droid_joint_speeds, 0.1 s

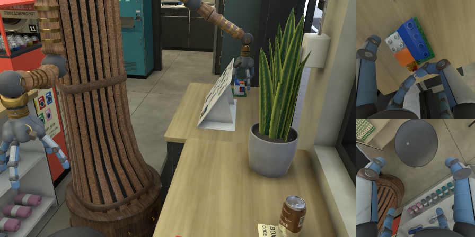R joints 21 -4 16 109 5 -100 99, 444 -499 899, 12 0 -99, -70 -71 -8, 195, tips 0 -110 179, 109 0 179, 0 109 179, -109 0 179. L joints 105 60 -108 52 75 -58 13, 243 892 818, 0 0 -100, -55 -84 0, 9, tips 0 14 162, 121 0 175, 0 -14 162, -121 0 174. Torso joints 583. Base. Camera 1375 -673 1487, -67 59 -45, 66 75 0

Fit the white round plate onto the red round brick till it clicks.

[0.00, 0.00, 0.00, 0.00, 0.00, 0.00, 0.00, 0.00, 0.000, 0.000, 0.000, 0.000, 0.000, 0.000, 0.000, 0.000, 0.000, 0.000, 0.000, 0.000, 0.02, -0.02, -0.02, 0.04, -0.05, 0.05, 0.05, 1.00, 0.000, 0.000, 0.000, 0.000, 0.000, 0.000, 0.000, 0.000, 0.000, 0.000, 0.000, 0.000, 0.000, 0.000, 0.000, 0.00]
